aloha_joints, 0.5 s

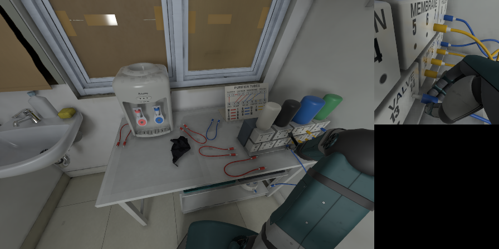R joints 33 30 109 -9 48, 608 -321 791, 54 18 -82, 34 -94 2, 8, tips 13 35 124, 21 58 125, 4 57 126. Torso joints 437. Base. Camera 21 189 1397, 73 15 -66, 20 -98 0
[0.584, 0.528, 1.902, -0.160, 0.845, 0.08, 0.013, 0.035, 0.124, 0.021, 0.058, 0.125, 0.004, 0.057, 0.126, 0.437, 0.000, 0.000, 0.000]

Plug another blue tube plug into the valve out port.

[0.588, 0.542, 1.811, 0.041, 0.858, 0.00, 0.016, 0.049, 0.119, 0.020, 0.047, 0.121, 0.004, 0.050, 0.123, 0.437, 0.000, 0.000, 0.001]
